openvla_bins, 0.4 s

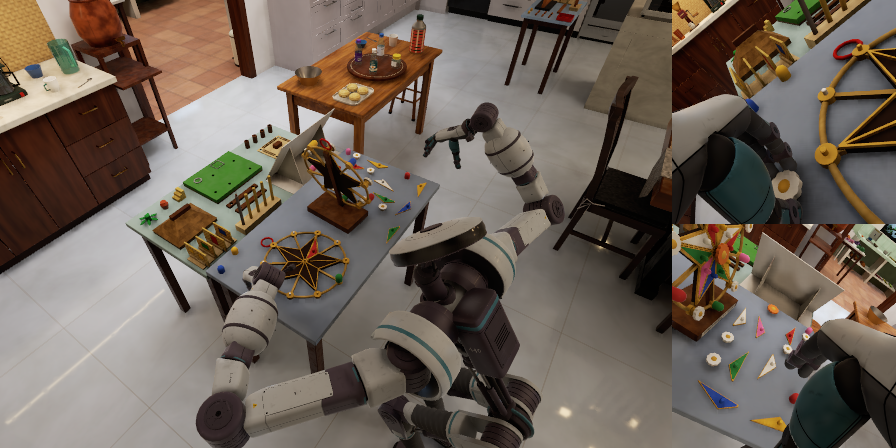R 436 -268 1648, 2 70 71, -79 -43 44, 119, tips 21 -14 152, 30 130 154, 6 130 155. L -290 256 1519, -2 69 73, 73 51 -46, 30, tips 21 -31 153, 34 -81 155, 9 -82 154. Base. Camera 2085, -2 -70 -71

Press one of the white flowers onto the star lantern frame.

128 128 128 128 128 128 255 128 128 128 128 128 128 128 128 128 128 126 126 128 128 128 31 128 132 129 128 127 129 128 127 129 128 128 128
